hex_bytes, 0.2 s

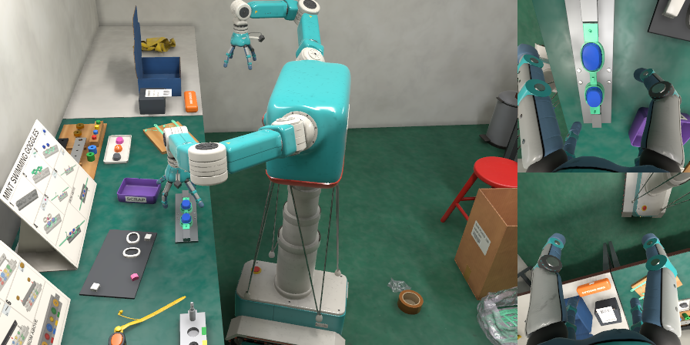R -46 788 2021, 1 100 0, -82 1 -58, 126, tips 0 -73 123, 72 0 123, 0 72 123, -72 0 123. L -215 971 1307, 0 100 -1, -62 -1 -79, 108, tips 0 61 123, 97 0 108, 0 -61 123, -96 0 109. Base. Camera 1043, 2 55 83, 100 -4 0

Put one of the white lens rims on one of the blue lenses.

8008008008008008000008008008008008008008008008008008008007DF9E981A8008038A54428007CF80680080080080086F807800800800800800800
